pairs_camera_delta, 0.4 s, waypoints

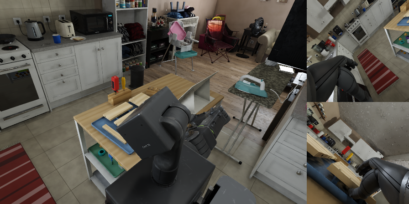R 130 88 1280, -64 21 74, -44 -89 -13, 44, tips 12 11 104, 18 67 105, 3 68 105, -10 68 102, -23 70 92. L -469 278 465, -7 82 57, 73 43 -53, 81, tips 13 10 103, 18 -89 104, 3 -90 105, -11 -90 102, -24 -88 86. Base. Camera 1646, 7 -82 -57

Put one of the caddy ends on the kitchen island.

R: position x=-17 y=+4 z=+17 rotation rx=+0.0 ry=+0.2 rz=+0.0 grip=-1 thumb thumb_x=+1 thumb_y=+0 thumb_z=+1 middle middle_x=+0 middle_y=+0 middle_z=+0 ring ring_x=+0 ring_y=+0 ring_z=+0 | L: position x=+0 y=+0 z=+0 | base forward=+0 left=+0 turn_left=+0.0
